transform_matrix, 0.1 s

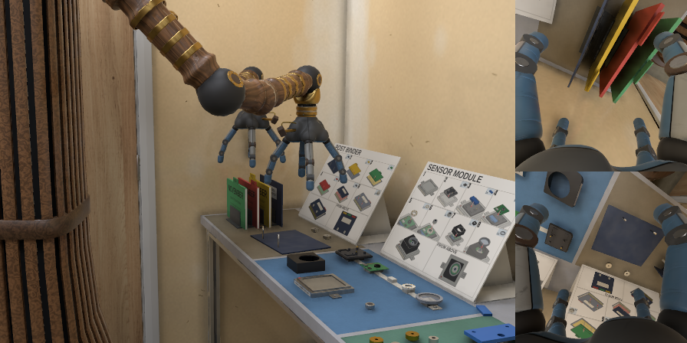R 620 85 219, 0 0 -100, 0 100 0, 195, tips 0 -110 179, 109 0 179, 0 109 179, -109 0 179. L 474 499 220, 0 0 -100, 0 -100 0, 195, tips 0 110 179, 110 0 179, 0 -110 179, -110 0 179. Base. Camera 419 -1686 525, 3 99 -16, 100 -3 0
right matrix: -1.000 0.000 -0.003 0.620 0.000 1.000 -0.002 0.085 0.003 -0.002 -1.000 0.219; gripper: 0.195; thumb: 0.000 -0.110 0.179; index: 0.109 0.000 0.179; middle: 0.000 0.109 0.179; ring: -0.109 0.000 0.179
left matrix: 1.000 0.000 -0.004 0.474 0.000 -1.000 -0.002 0.499 -0.004 0.002 -1.000 0.220; gripper: 0.195; thumb: 0.000 0.110 0.179; index: 0.110 0.000 0.179; middle: 0.000 -0.110 0.179; ring: -0.110 0.000 0.179
base: 0.000 0.000 0.000

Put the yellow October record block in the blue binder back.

right matrix: -1.000 0.000 -0.001 0.619 0.000 1.000 -0.001 0.085 0.001 -0.001 -1.000 0.209
left matrix: 1.000 0.000 -0.002 0.473 0.000 -1.000 -0.001 0.499 -0.002 0.001 -1.000 0.210
